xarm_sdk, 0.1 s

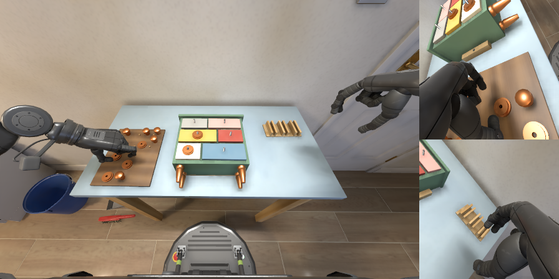R 380 -344 230, 0 0 -100, 94 33 0, 55, tips 15 12 125, 24 81 125, 6 82 125, -10 40 66, -22 39 59. L 366 299 49, 0 0 -100, -26 97 0, 29, tips 16 -17 107, 16 -78 108, 7 -44 74, -10 -40 66, -22 -39 60. Base. Head 0 46. Camera 131 0 470, 60 0 -80, 0 -100 0
right.set_servo_cartesian([379.8, -343.8, 230.1, -179.8, 0.1, 109.3])
right.set_gripper_position(483)
right.move_thumb(14.7, 11.7, 124.5)
right.move_index(23.8, 81.0, 125.3)
right.move_middle(6.1, 81.5, 125.4)
right.move_ring(-10.0, 39.9, 66.1)
right.move_little(-21.6, 38.7, 59.4)
left.set_servo_cartesian([366.2, 299.3, 48.9, 180.0, 0.0, -165.2])
left.set_gripper_position(255)
left.move_thumb(16.0, -16.8, 106.6)
left.move_index(16.2, -77.5, 107.9)
left.move_middle(6.6, -43.6, 74.1)
left.move_ring(-10.2, -40.1, 66.2)
left.move_little(-21.8, -39.0, 59.6)
base.move(0.0, 0.0, 0.0)
head.move(0.1, 45.9)

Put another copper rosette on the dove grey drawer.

right.set_servo_cartesian([379.7, -343.7, 230.2, -179.8, 0.1, 109.3])
right.set_gripper_position(484)
right.move_thumb(14.8, 11.0, 124.5)
right.move_index(23.8, 80.8, 125.3)
right.move_middle(6.1, 81.6, 125.4)
right.move_ring(-10.0, 39.8, 66.1)
right.move_little(-21.2, 39.2, 59.1)
left.set_servo_cartesian([366.0, 299.1, 47.6, 180.0, -0.1, -165.1])
left.set_gripper_position(252)
left.move_thumb(15.9, -16.7, 106.4)
left.move_index(16.2, -77.7, 108.0)
left.move_middle(6.6, -43.4, 73.7)
left.move_ring(-10.2, -40.2, 66.3)
left.move_little(-21.5, -38.9, 59.6)
base.move(0.0, 0.1, 0.0)
